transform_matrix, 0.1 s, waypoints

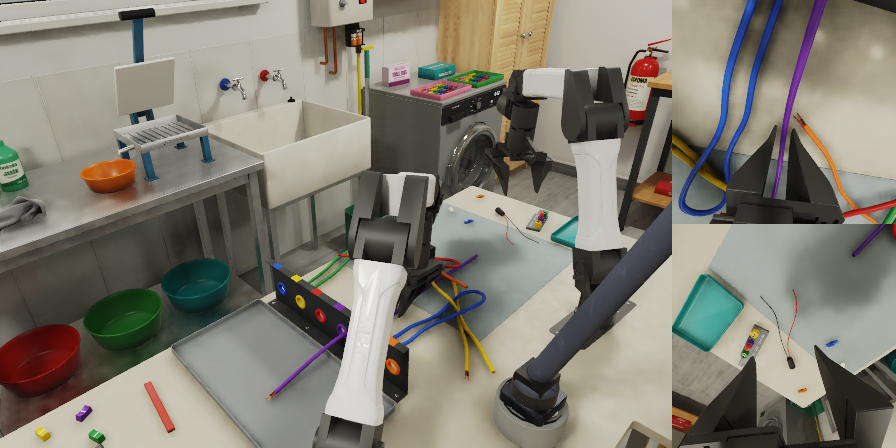R 351 -465 1016, 2 1 -100, 50 86 2, 75. L 309 -20 912, -2 7 -100, 99 11 -1, 19. Camera -242 506 1532, 71 -51 -49, -60 -80 -5
right matrix: -0.864 0.504 0.020 0.351 0.504 0.864 0.008 -0.465 -0.013 0.017 -1.000 1.016; gripper: 0.075
left matrix: -0.105 0.994 -0.016 0.309 0.992 0.106 0.073 -0.020 0.074 -0.008 -0.997 0.912; gripper: 0.019

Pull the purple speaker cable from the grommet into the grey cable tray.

right matrix: -0.864 0.503 0.019 0.351 0.503 0.864 0.008 -0.464 -0.012 0.016 -1.000 1.016
left matrix: -0.105 0.994 -0.016 0.311 0.992 0.106 0.073 -0.020 0.074 -0.008 -0.997 0.912; gripper: 0.000
